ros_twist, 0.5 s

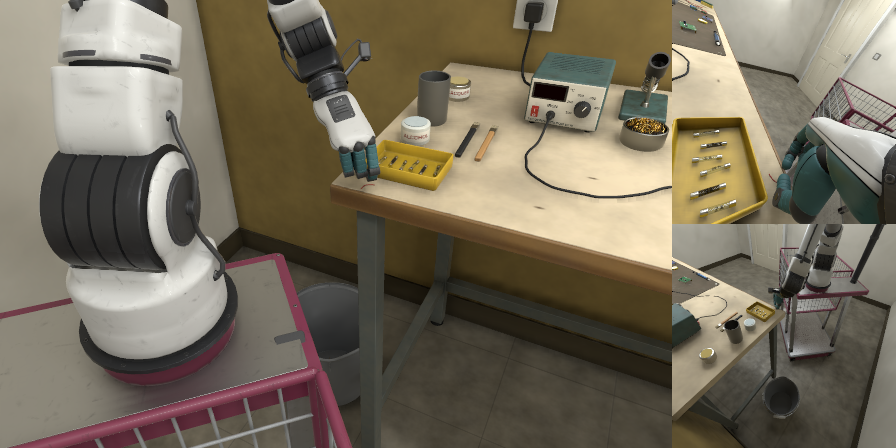R 487 -424 879, -2 -16 -99, -100 -2 2, 1, tips 17 35 106, 19 58 108, 6 43 69, -10 41 61. Camera -194 -189 1320, 78 -21 -60, -29 -96 -4

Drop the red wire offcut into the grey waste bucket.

twist: {linear: {x: 0.000, y: 0.000, z: -0.009}, angular: {x: 0.00, y: 0.00, z: 0.03}}
gripper: {position: 0.005}
thumb: {thumb_x: 0.000, thumb_y: 0.000, thumb_z: 0.000}
index: {index_x: 0.000, index_y: 0.000, index_z: 0.000}
middle: {middle_x: 0.000, middle_y: 0.002, middle_z: 0.003}
ring: {ring_x: 0.000, ring_y: 0.000, ring_z: 0.003}
